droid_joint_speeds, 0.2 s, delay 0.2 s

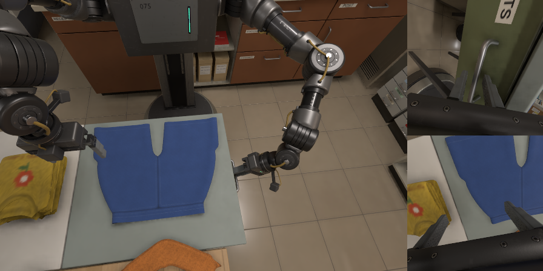R joints 130 16 -131 75 -74 44 141, 601 -245 1024, 0 0 -100, 0 100 0, 110. L joints 85 38 -109 73 -33 39 140, 615 192 764, 0 -74 -67, 0 -67 74, 30. Torso joints 604. Base. Camera 833 32 1523, -45 8 -89, 12 99 3

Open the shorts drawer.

[0.00, 0.00, 0.00, 0.00, 0.00, 0.00, 0.00, 0.00, 0.00, 0.00, 0.00, 0.00, 0.00, 0.00, 0.00, 1.00, 0.000, 0.000, 0.000, 0.00]
